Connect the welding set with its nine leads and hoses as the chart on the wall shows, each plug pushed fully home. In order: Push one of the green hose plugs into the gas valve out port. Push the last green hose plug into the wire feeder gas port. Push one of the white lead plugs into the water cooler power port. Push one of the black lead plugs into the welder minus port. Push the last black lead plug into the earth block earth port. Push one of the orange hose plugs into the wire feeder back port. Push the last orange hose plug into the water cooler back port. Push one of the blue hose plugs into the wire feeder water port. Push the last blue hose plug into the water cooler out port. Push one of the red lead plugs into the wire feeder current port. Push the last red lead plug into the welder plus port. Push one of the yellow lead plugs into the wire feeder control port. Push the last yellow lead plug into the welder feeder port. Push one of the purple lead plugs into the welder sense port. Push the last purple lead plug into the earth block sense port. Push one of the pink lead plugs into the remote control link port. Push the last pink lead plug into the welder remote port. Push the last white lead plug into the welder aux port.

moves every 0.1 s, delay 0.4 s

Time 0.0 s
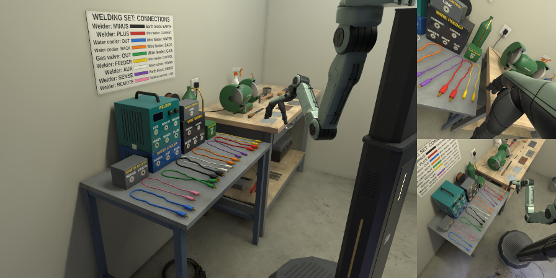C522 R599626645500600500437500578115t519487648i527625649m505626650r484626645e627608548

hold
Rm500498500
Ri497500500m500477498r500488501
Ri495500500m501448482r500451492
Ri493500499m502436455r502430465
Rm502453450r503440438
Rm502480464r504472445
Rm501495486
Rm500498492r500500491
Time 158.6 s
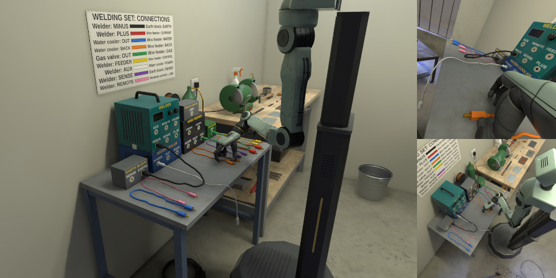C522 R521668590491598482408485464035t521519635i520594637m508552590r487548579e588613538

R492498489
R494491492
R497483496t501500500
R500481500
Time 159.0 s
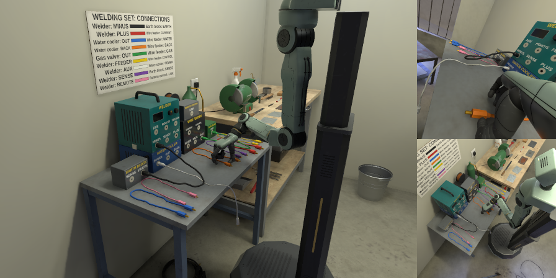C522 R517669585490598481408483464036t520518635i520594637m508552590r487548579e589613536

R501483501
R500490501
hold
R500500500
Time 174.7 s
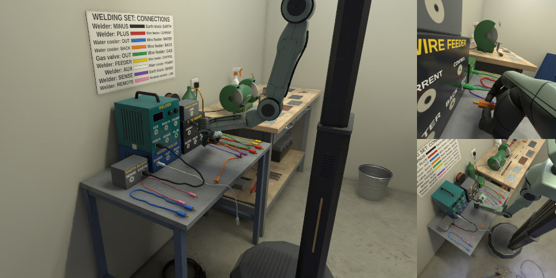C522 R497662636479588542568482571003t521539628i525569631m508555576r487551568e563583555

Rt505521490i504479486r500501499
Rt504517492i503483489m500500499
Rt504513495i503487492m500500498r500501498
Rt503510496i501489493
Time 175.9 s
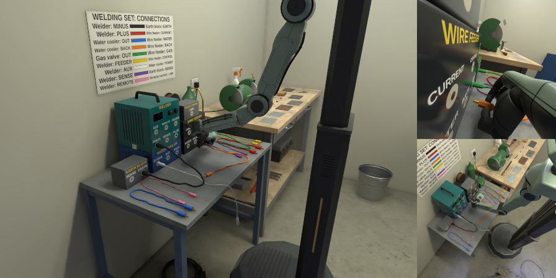C522 R492664639479588542568483571004t522538628i524569630m508555575r486552566e556581559

R494499503
R495500503499500499500
R495500503
R495499503t502513495i503488493m500500501r501499501
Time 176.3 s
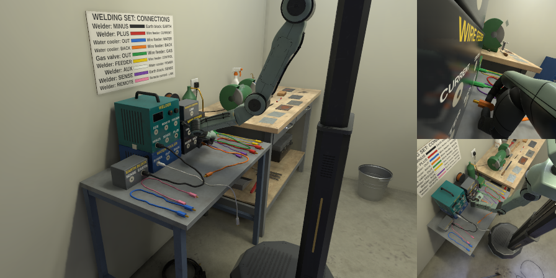C522 R491664640484591538567481572004t522538628i524569630m508555575r486552566e552580561

Rt501512495i502489495
Rt501513495i502488494
Rt502515493i501486492
Rt503518492i503484490
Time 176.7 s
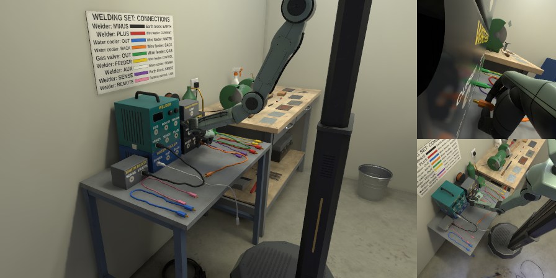C522 R490664641483591538566482573004t522538628i525569630m508555575r486552567e551579562

Rt503515493i503486492
Rt502512495i502488494m500500499r500501499
Rt502511495i502489494
Rt502513495i503488494
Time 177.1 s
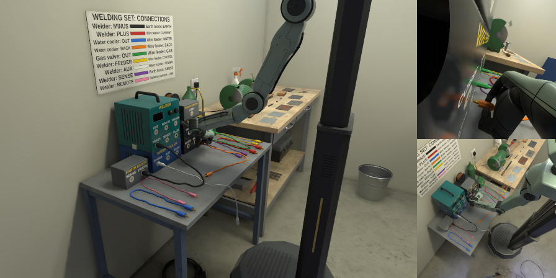C522 R490664641483591537566483573004t522539628i524569630m508555576r487551567e551579562

Rr500500501
Rt502514494i502487493m500500501
Rt502511495i500489494
hold
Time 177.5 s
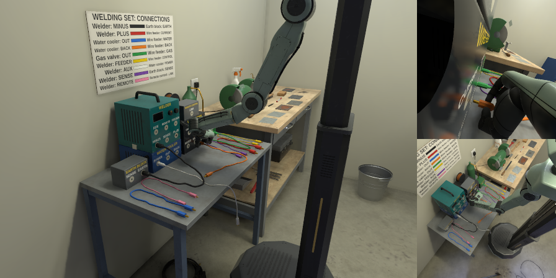C522 R490664641483591537566483573004t522539628i525569631m508555575r487552566e551579562

hold
Rt502514494i502487493
Rt503516492i503485491
Rt503519491i504483490
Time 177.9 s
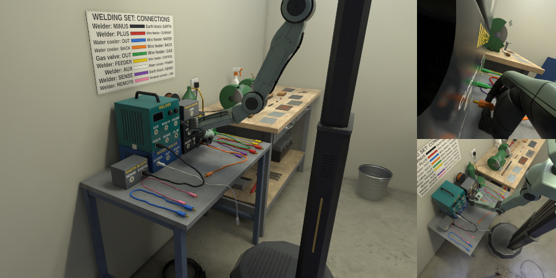C522 R490664641483591537566483573004t522539628i524569631m508555576r487552568e551579562

R499500500500500498500t503521489i504480487
R499500500500498497500t504524488i505478486
R500499500500496497500
R501499499501495498500
R501500500501496498500t504521489i504480487r500500499
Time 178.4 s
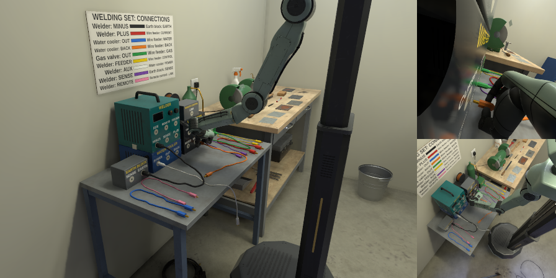C522 R490664641483591537566483573004t522539628i524569631m508555576r487552568e551579562

Rt503517492i503483490m500500498r500500498
Rt503513495i503487493
Rt503510496i501489494
Rr500500501
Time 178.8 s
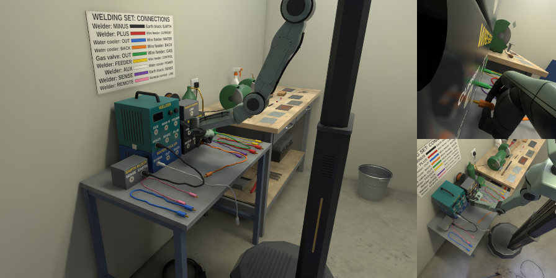C522 R489664641483592536561482577003t521540628i524569630m508555576r487552568e553580561

Rm500500501
hold
hold
hold
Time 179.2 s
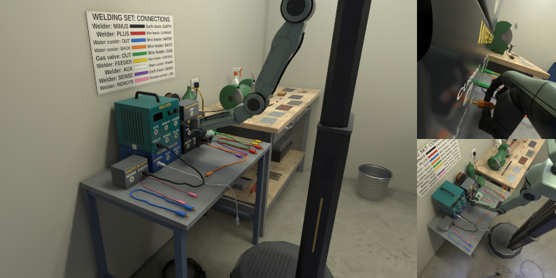C522 R489664641483592536560481578004t522539628i527569631m508555574r487552566e553580561

hold
hold
hold
hold
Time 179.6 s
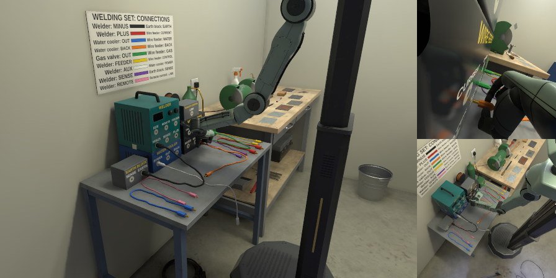C522 R490664641483592536560481577004t522539628i525569631m508555575r487552567e553580561

hold
R500500500500501500500
R499500501500502500500
R497499501
R496499502500501500500
R496500503t502514494i502487493
hold
R496500502t502513495i501488494
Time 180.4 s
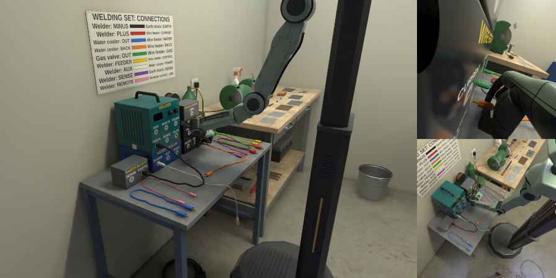C522 R489664641483592536561481577004t522539628i525569631m508555575r487552567e553580561

Rt502512495
Rt502513494i500487492
Rt503516493i502484491
Rt503518491i503482489
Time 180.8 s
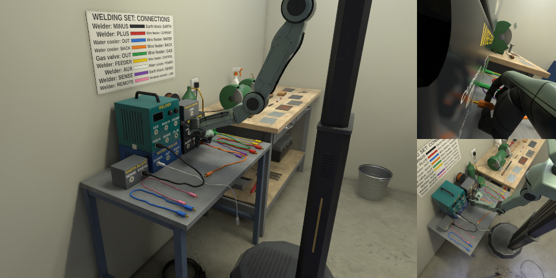C522 R489664642482591537561481577004t522539628i527569631m508555575r487552567e552580561

Rt504521490i504481488
Rt505523488i505479486
Rt505524487i505478485
hold
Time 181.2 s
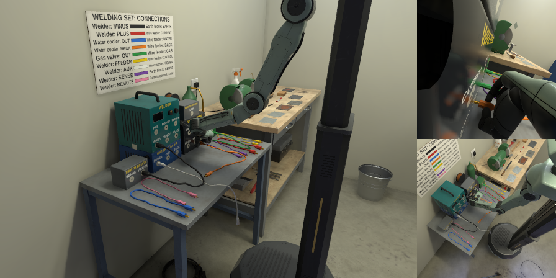C522 R488664642481591536561482577004t521539628i524569631m508555575r487552567e552580561

R499499500499503497500t505523488
R498498500498504496500
hold
R496498501500502498500
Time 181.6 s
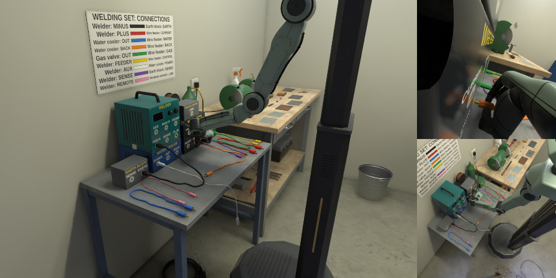C522 R488664642481591536561482577003t521540628i524569630m508555575r487552567e552580561

R495498502501498501500
R494499502502494503500
R493499503502495503500
R490497503502497502500
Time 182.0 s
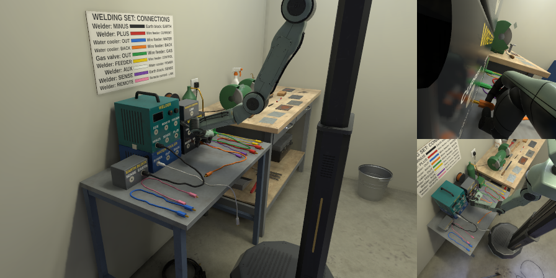C522 R488664642481591537561482577003t521539628i524569630m508555575r487552567e552580561

R487497503501498501500
R486497502
R486497502
R486497501
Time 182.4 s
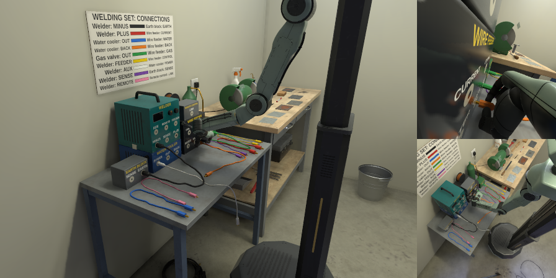C522 R487664643475589538557482580003t521540628i524569631m508555575r487552567e555581560

R487497502
R488498504
R490498504
R494498503
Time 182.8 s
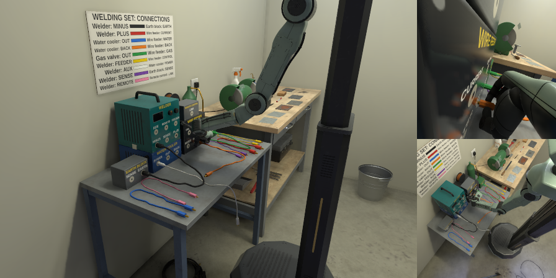C522 R486664643475589538557482580003t521540627i524570631m508555575r487552567e554580561

R496498502
R499498501
hold
hold
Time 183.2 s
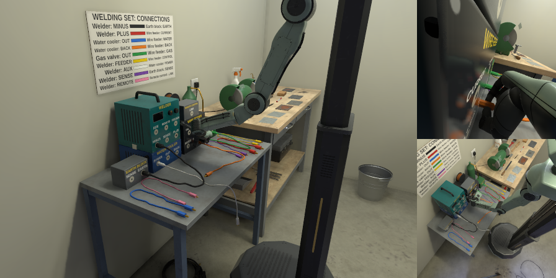C522 R485664643475589538556482580003t521540627i524569630m508555575r487552567e553580561

hold
hold
hold
R499499500
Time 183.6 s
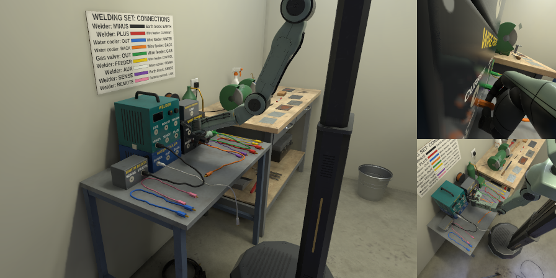C522 R485664643475589538556482581003t522540628i524569630m508555575r487552567e554580561

R500499500
R501499499
hold
R502500499
hold
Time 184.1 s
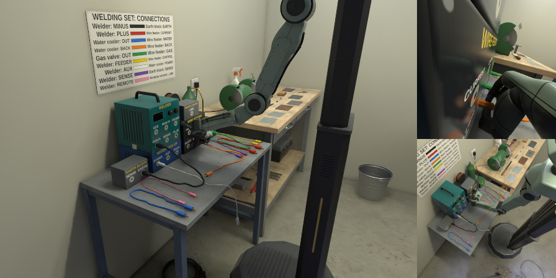C522 R485664643475589538556482581003t522540628i524569630m508555575r487552567e554580561

hold
Rt503523488
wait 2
Rt501512495i502488494
Rt501500500i500499500
Rt500499500i500501500
R501500499
Rt500500499i500500499
Ri500500499
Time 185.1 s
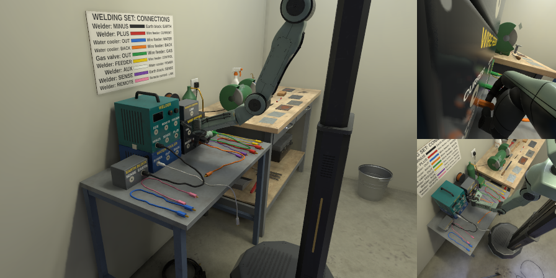C522 R485664643475589538556482581004t522539628i524570631m508555575r487552567e555581561

Rt500496499i500504499m500500501r500500501
Rt500491500i499510499m500499506r500498505
Rm500497509r500496508
Rt500497501i499505500m500498509r500497508
R501498499t500502501m500499508r500499507
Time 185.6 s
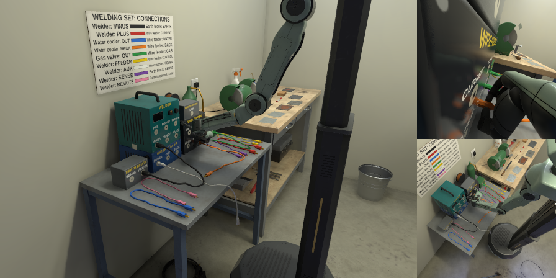C522 R486664643475589538556482581008t522537628i524573631m508555575r487552567e555581560

R502496498t500503500i500499500r500500505
R504491494m500501504
R506484487
R506476479t500501500
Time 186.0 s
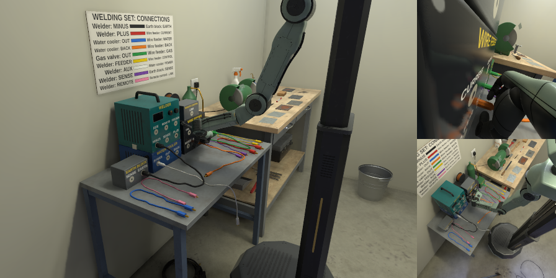C522 R486663643475589538556482581017t522530629i523581630m508552586r487549576e555581560

R506470471
R506466466500499500500
R505465464500498500500
R507468470499494499500
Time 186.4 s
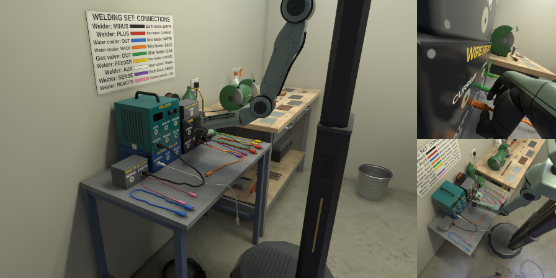C522 R488656637474589538556482581015t522532628i523580630m508553589r487549579e562583556

R512475483497489498500
R517483497495484497500
R520489509495480497500
R521493515495478497500
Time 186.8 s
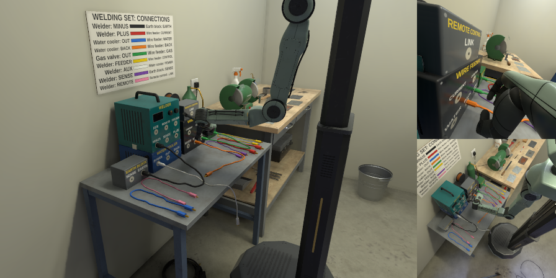C522 R490641622473589536552482583015t522533628i523580630m508553590r487549579e575586549

R519496515496480497500
R516497514497482497500
R515497514498483497500
R517496515498484497500
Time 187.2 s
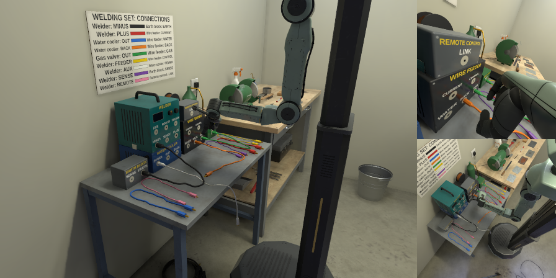C522 R498636624470593520526488596015t522533628i523580630m508553590r487549579e589586543

R519496515498485497500
R520495515498485497500
R523493516499486497500
R529490519499487497500
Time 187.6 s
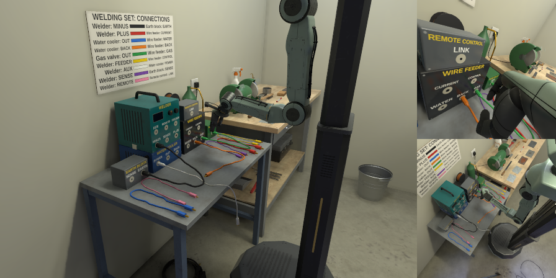C522 R506635629470595507499492600015t522533628i523580630m508553590r487549579e593585538

R534489520499489497500
R540486522499492498500
R545484522500494498500
R547483522500495498500
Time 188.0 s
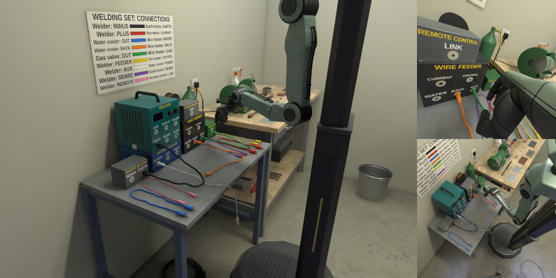C522 R517632636474597498477496597015t522533628i523580630m508553590r487549579e590585536

R547484521500496498500
R548484520500496498500
R550486513499495497500
R549489506499494497500
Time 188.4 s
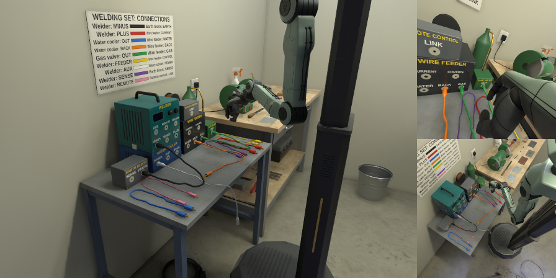C522 R536625644476597495467497594015t522533628i523580630m508553590r487549579e586586538

R543494497499494497500
R535497491499495497500
R524499490499497498500
R514501493499498498500
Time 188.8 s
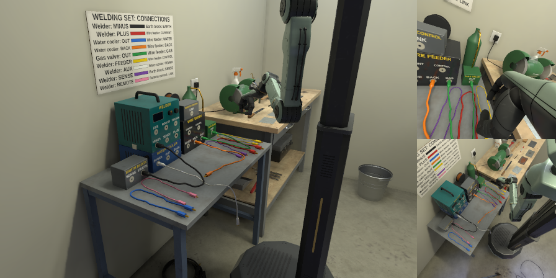C522 R558619650478597493459498591015t522533628i523580630m508553590r487549579e584586544

R506502497
R501501499
hold
hold
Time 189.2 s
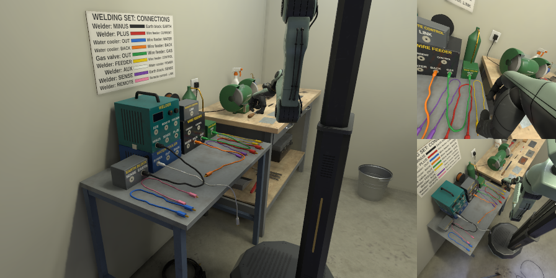C522 R570618646481598492454499589015t522533628i523580630m508553590r487549579e584586544

hold
hold
B500500503
B500500509
B500500515
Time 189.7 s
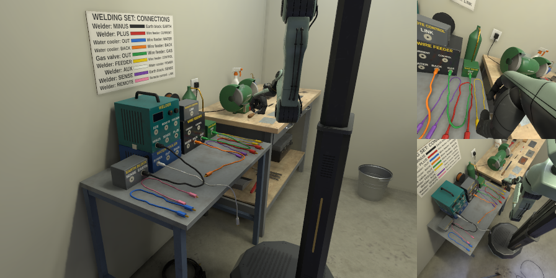C522 R570618645482598491454500589015t522533628i523580630m508553590r487549579e584586544

B500500520
B500500525
R499500500 B500500531
R499500500500499500500 B500500536
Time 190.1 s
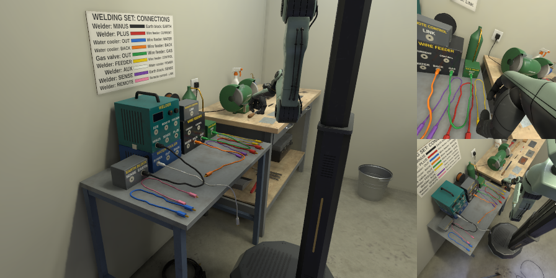C522 R568618645482598490452500588015t522533628i523580630m508553590r487549579e584586544

B500500541
B500500545
B500500549
B500500552
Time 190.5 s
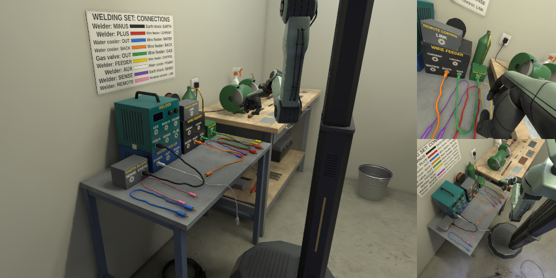C522 R558618641483598489444500583015t522533628i523580630m508553590r487549579e583586542

B500500556
B500500560
B500500563
B500500565
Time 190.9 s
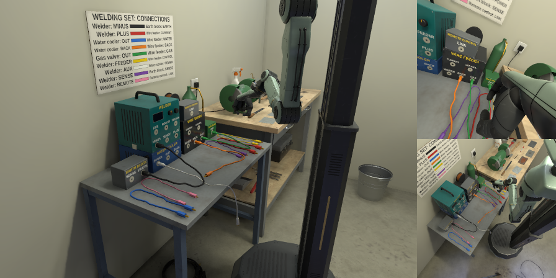C522 R543618633485598486432500573015t522533628i523580630m508553590r487549579e582586540

R500500499 B500500566
B500500567
B500500568
B500500570
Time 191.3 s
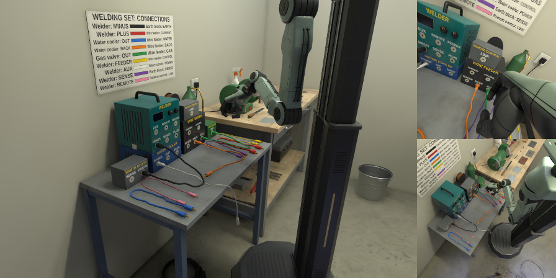C522 R525618620488598484419500559015t522533628i523580630m508553590r487549579e582586536

B500500570
B500500569
B500500568
B500500566
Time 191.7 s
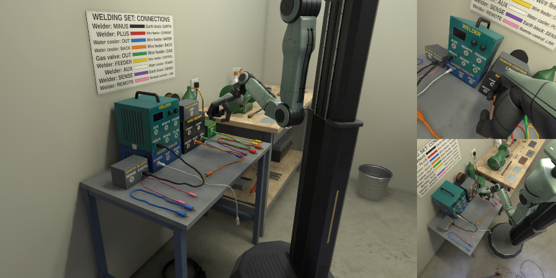C522 R509618602492598482409500541015t522533628i523580630m508553590r487549579e583586532

B500500564
B500500562
B500500560
B500500557
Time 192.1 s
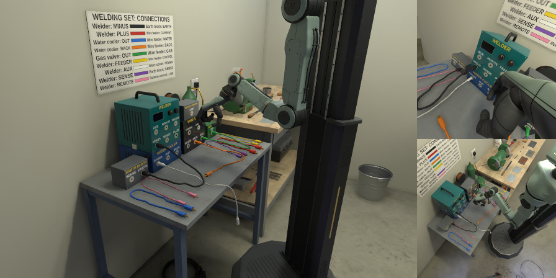C522 R498618581496598480402500521015t522533628i523580630m508553590r487549579e584586528

B500500553
B500500549
B500500545
B500500541
